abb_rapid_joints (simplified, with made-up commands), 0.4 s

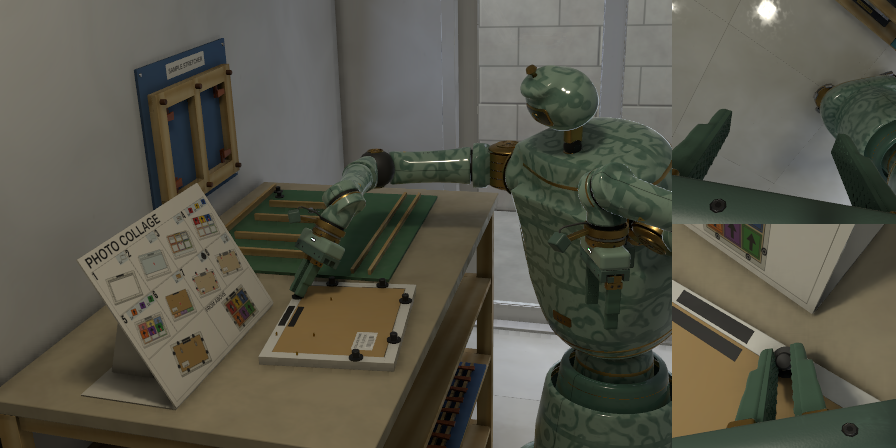R joints 108 38 -86 91 -143 84 29, 710 -192 37, 59 3 -81, 6 -100 0, 13. L joints 153 79 -108 124 -119 137 -29, 401 363 131, 1 0 -100, -42 -91 0, 86. Torso joints 162. Base. Camera 1356 1347 791, -41 -85 -35, -89 45 -6
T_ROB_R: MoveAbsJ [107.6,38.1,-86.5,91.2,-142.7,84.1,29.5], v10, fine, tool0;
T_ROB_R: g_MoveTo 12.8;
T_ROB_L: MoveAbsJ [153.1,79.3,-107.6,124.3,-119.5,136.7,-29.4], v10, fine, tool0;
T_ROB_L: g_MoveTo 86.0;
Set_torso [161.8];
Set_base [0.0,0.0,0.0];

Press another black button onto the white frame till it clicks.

T_ROB_R: MoveAbsJ [107.4,37.8,-86.5,90.8,-141.3,83.7,27.6], v20, fine, tool0;
T_ROB_R: g_MoveTo 0.1;
T_ROB_L: MoveAbsJ [153.1,79.3,-107.6,124.2,-119.5,136.7,-29.4], v10, fine, tool0;
